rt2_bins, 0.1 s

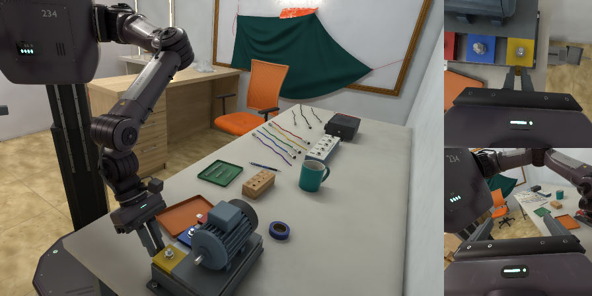R 359 -68 353, -44 90 -7, 88 41 -24, 110. L 625 248 63, 40 30 -86, 60 -80 0, 13. Camera 1091 215 541, -84 32 -43, 33 94 6

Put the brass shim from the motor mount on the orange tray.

0 128 128 128 128 128 128 0 124 125 128 128 128 128 255
